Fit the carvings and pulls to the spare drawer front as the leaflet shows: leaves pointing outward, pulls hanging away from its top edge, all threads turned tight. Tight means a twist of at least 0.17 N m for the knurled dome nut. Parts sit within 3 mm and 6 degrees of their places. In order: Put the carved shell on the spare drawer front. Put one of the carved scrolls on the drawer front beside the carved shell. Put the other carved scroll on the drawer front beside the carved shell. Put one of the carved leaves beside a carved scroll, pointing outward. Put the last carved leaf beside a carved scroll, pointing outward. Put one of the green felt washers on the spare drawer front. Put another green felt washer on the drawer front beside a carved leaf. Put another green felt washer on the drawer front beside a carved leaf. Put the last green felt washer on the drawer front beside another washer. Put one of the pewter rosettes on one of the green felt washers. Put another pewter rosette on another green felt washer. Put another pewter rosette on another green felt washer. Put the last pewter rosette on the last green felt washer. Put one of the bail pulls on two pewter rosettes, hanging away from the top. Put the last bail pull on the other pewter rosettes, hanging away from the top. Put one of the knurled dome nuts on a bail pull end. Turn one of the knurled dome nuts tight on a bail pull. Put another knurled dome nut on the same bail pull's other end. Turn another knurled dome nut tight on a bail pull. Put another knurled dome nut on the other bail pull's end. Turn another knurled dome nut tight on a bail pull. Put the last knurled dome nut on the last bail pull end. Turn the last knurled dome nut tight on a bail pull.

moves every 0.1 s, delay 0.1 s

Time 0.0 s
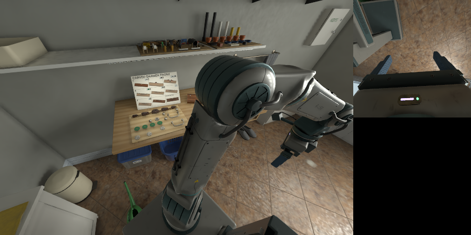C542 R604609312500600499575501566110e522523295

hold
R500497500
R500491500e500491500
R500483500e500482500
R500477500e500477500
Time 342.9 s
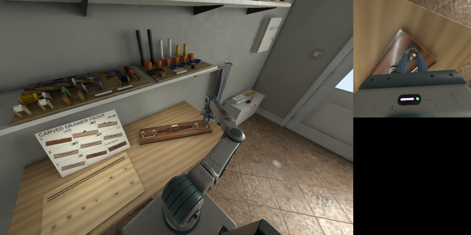C542 R565678434500600500579500439023e572622346

R500500499500555500500e500502501
R500500499499556500500e499505499
R500500499499556500500
R500500499500556500500e500502501
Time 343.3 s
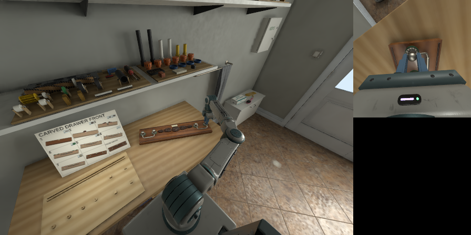C542 R565678434500600500498500400023e572623346

R500500499500556500500
R500500499499555500500e499504500
R500500499499555500500
R500499499499552500500e499503500
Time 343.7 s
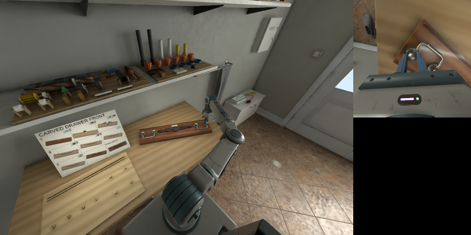C542 R565678434500600500426500433023e572624346

R500499499500533500500
R500499499500512500500
hold
hold
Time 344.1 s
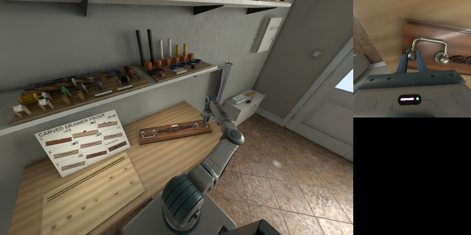C542 R565678433500600500409500458023e572625346

R500499499500500500510
R500499499500500500509
hold
R500500501
R500500501500487500500
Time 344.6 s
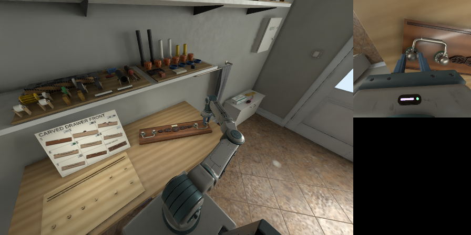C542 R565678433500600500409500458032e572624346

R500500500500466500500e499500502
R500500500500450500500
R499500500500445500500e500499499
R500499500500444500500
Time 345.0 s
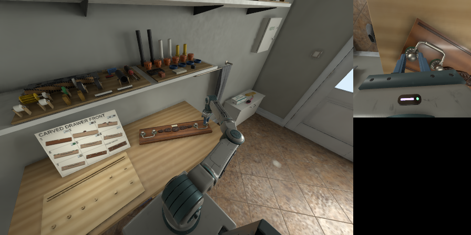C542 R565678434500600500443500418032e572624346

R500500500500444500500e500497500
R500500500500445500500
R500500499500445500500e501500498
R500499500500444501500
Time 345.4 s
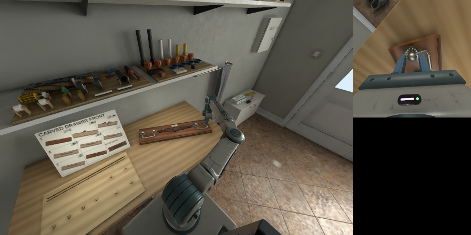C542 R565678434500600500522500402032e572622346

R500500500500444501500
R500500500501445500500e501499500
R500500500501445500500
R500500500500444500500e500498499
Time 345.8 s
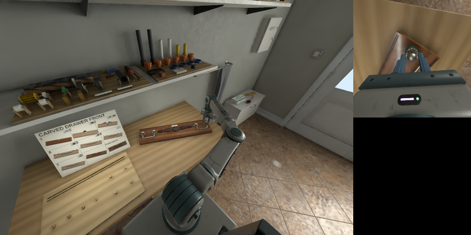C542 R565678433500600500586500449032e573621346

R500499500500444500500
R500500500500445500500e499500501
R500500500500445500500
R499501500500444500500e500499499
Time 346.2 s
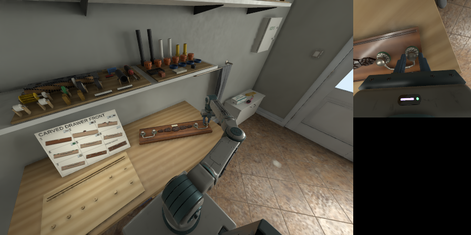C542 R565679434500600500596500529032e572621347

R500499500501444500500
R500499499501444500500e502500498
R500499500500445500500
R500501500500445500500e499502502
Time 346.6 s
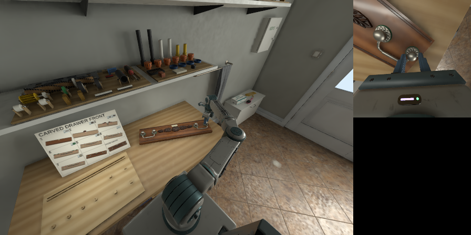C542 R565678433500600500544500590032e573620346

R500500500500444500500
R500500499500444500500e501499498
R500499500501445500500
R500500500501445501500e501499500
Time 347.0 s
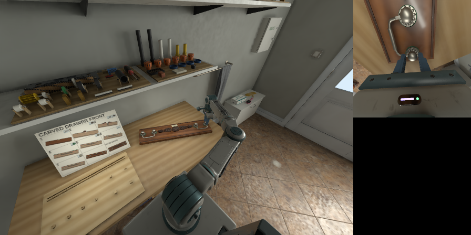C542 R565678433500600500464500593032e573619346

R500499500500444500500e500499499
R500500500500444500500
R499500500500444500500e499500501
R500499500500457500500
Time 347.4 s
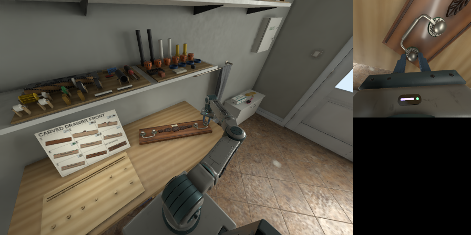C542 R565678433500600500407500537032e573619346

R500500500500479500500
hold
hold
R500500500501500500478
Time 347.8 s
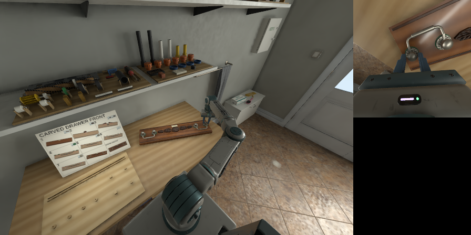C542 R565679433500600500400500508032e572620346

hold
hold
hold
R500500500500504500500
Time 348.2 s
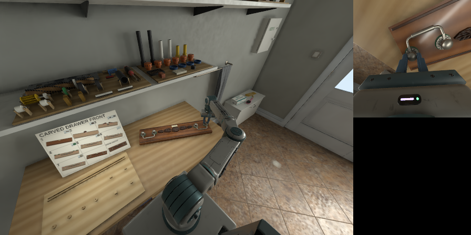C542 R565679434500600500400500508024e573620346

R500500500499523500500e499501500
R500500500499544500500
R500500500500554500500e500504500
R500500500500555500500
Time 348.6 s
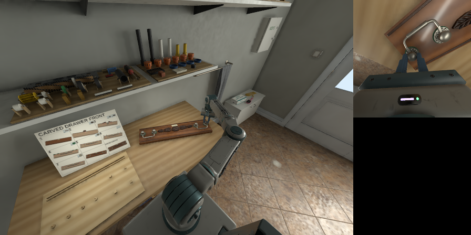C542 R565677434500600500413500549024e573618346

R500500500500555500500e500501500
R500500500500556500500
R500500500499556500500e499503500
R500500500499556500500
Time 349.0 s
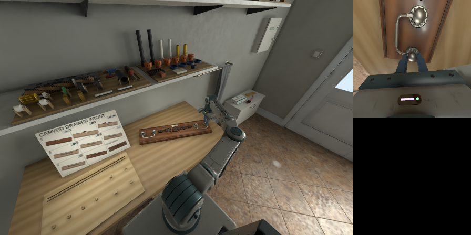C542 R565679434500600500467500594024e573619346

R500500500499556500500e499503500
R500500500499555500500
R500500500499555500500e499501500
R500500500499556500500
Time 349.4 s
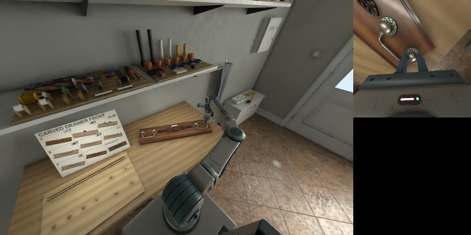C542 R565678434500600500546500589024e573620346

R500500499499556500500e499503501
R500500499499556500500
R500500499499556500500e499502501
R500500499500555500500
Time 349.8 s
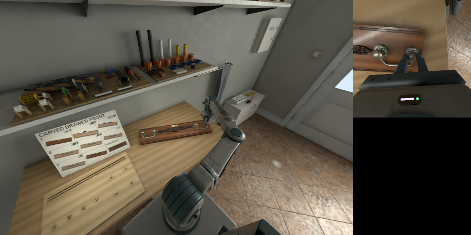C542 R565679434500600500597500526024e572621346

R500499499500555500500e500504501
R500499499499556500500
R500499499499556500500e499503500
R500499499500556500500
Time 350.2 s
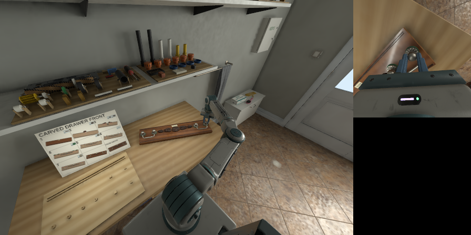C542 R565679433500600500579500438024e572622346

R500499499500555500500e500503501
R500499499500555500500
R500499500500556500500e500501500
R500499500499556500500
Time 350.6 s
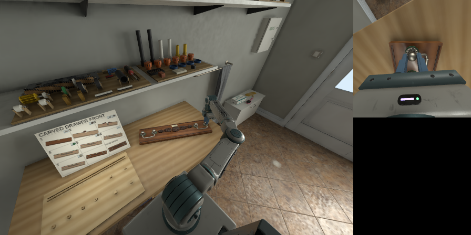C542 R565679433500600500509500400024e572623346

R500499500499556500500e498505501
R500499500499556500500
R500499500500555500500
R500499500500552500500e500502500
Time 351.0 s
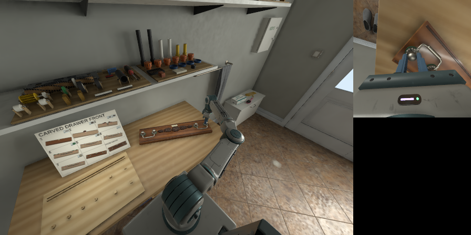C542 R565678434500600500433500426024e572623346

R500499500500533500500
R500499500500512500500
hold
hold
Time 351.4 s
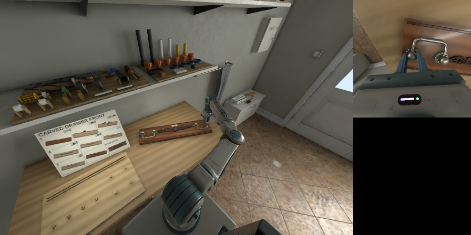C542 R565678433500600500409500457024e572624346

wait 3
R500498500
hold
hold
R500498500500500500510
R500498500500500500508
hold
hold
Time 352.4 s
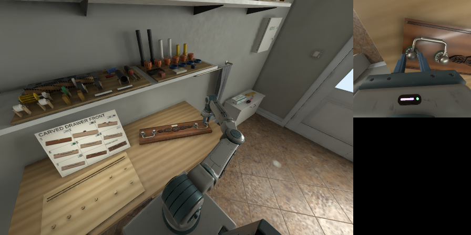C542 R565678434500600500409500458032e572624346

R500501500500488500500
R500500500500466500500e500499499
R500500500500451500500
R500500499500446500500e500498501
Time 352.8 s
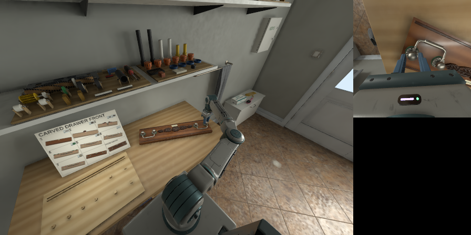C542 R565678434500600500435500424032e572623346

R500500499500445500500
R500500500500445500500e500499499
R500500500500445500500
R499500500500445500500e500498500
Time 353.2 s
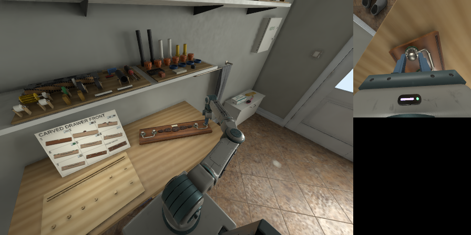C542 R565678434500600500510500401032e572622346

R500499500500445500500
R500500500500445501500e500499499
R500500500500445501500
R500500500501445500500e501501499
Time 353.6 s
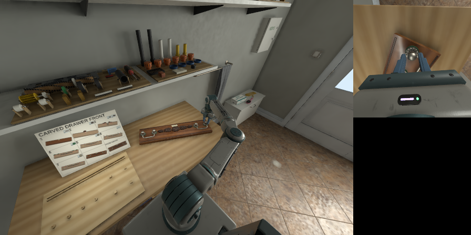C542 R565678434500600500580500439032e572621346

R500499500501445500500
R500500499500445500500e500499500
R500500500500445500500
R500500500500445500500e500498499
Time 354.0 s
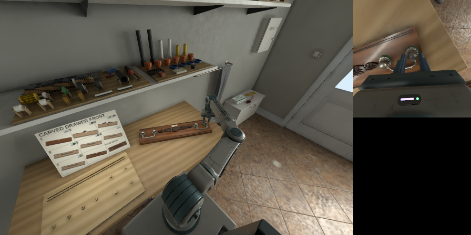C542 R565678434500600500599500516032e572621346

R500499500500445500500
R500500500500445500500e499500501
R500500500501457500500
R500500500501479500500
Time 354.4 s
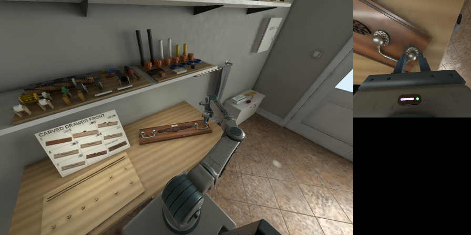C542 R565679434500600500561500579032e572621346

hold
R499499500500500500500
R499500500500500500478
hold
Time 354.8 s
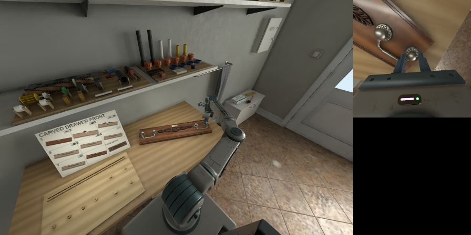C542 R565678434500600500557500582024e573620346

hold
hold
R500500500500504500500
R500500500500523500500e500503500
R500500500499543500500
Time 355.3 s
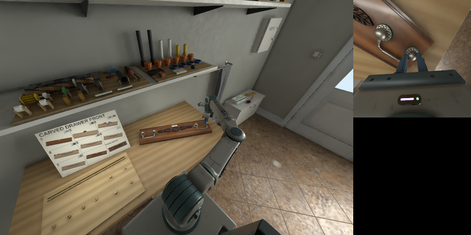C542 R565678434500600500562500579023e573621346

R500500500499553500500e499502500
R500500500500556500500
R500500500500556500500e500503500
R500500500500556500500
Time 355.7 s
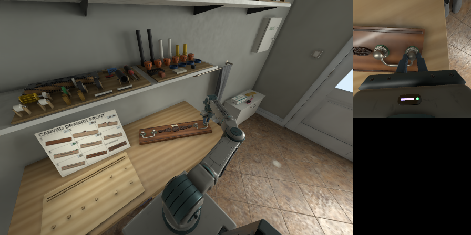C542 R565678434500600500597500522023e572620346

R500500500500556500500e500503500
R500500500499555500500
R500500500499555500500e499503499
R500500500500556500500
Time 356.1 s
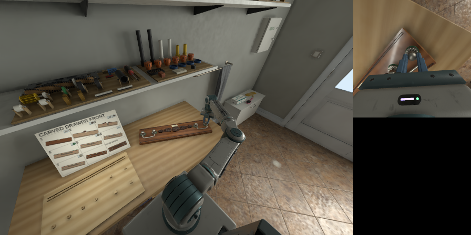C542 R565678434500600500583500444023e572621346

R500500500500556500500e500504500
R500500500500556500500
R500500500500556500500e500503501
R500500500500556500500
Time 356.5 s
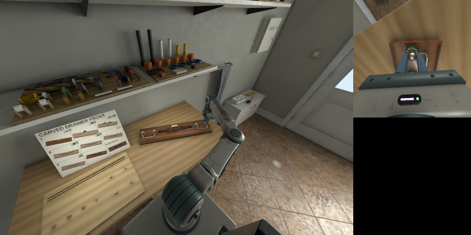C542 R565678434500600500505500400023e572623346

R500500500499556500500e499503500
R500500500499553500500
R500500500500534500500
R500500500500514499500
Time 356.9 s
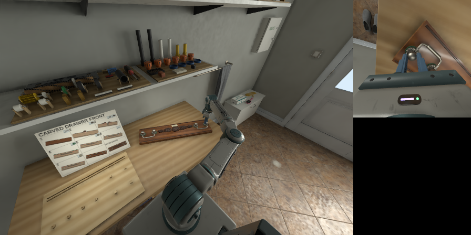C542 R565678434500600500435500424024e572623346

hold
R500500500500501500500
R500500500500500500510
R500500500500500500508
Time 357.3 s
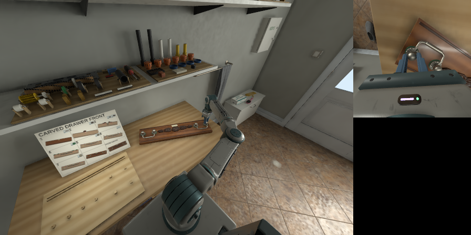C542 R565678434500600500431500427024e572622347

hold
hold
R500499500
R500493500e500500499
R500485500e500497499
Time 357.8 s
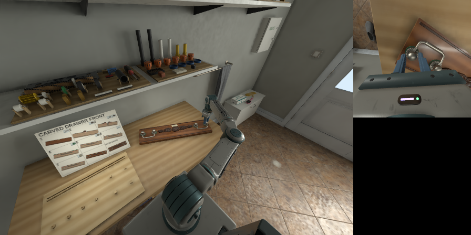C542 R565678434500600500431500427032e572622347

R500478499
R499472497
R495471485
R492474472
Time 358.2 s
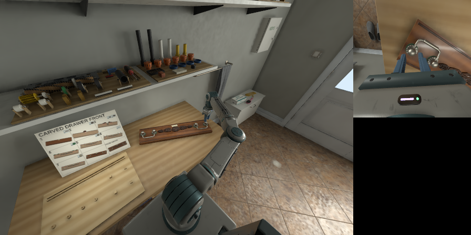C542 R564668433500600500431500427032e574617345

R490482462
R488491458
R487497460
R489498464e518482471
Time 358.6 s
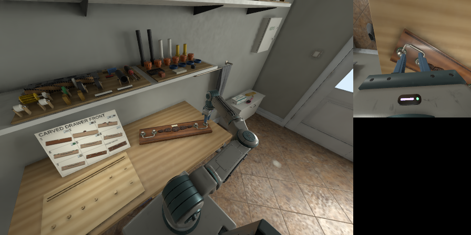C542 R560661417501600501431501427032e584615332

R491499470e514480476
R493499475
R494500482
R496500488
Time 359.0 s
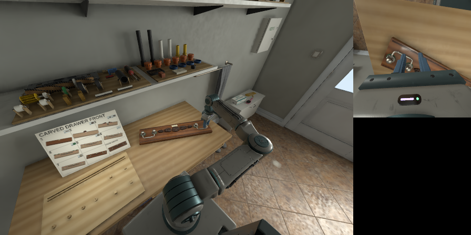C542 R556661405500600500431501427032e589610324

R498499493
hold
hold
hold
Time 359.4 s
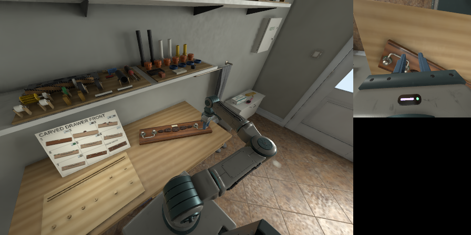C542 R555661402500600500431500427032e590610322

hold
hold
R500501500
hold
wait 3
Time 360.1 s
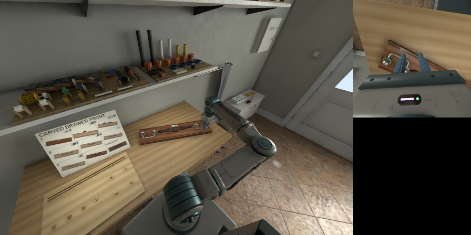C542 R555661402500600500431500427032e590610322

hold
hold
hold
hold
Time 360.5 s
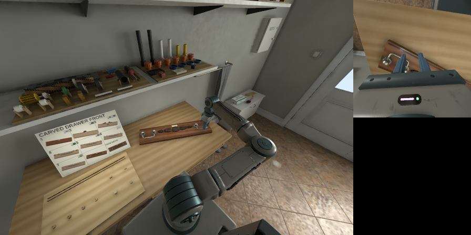C542 R555661402500600500431500427032e590610322

hold
hold
hold
hold
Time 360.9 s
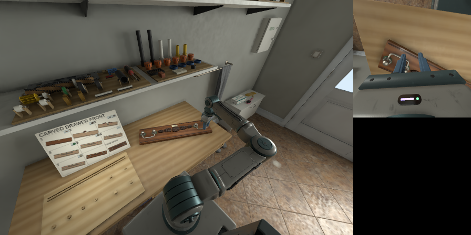C542 R555661402500600500431500427032e590610322

done
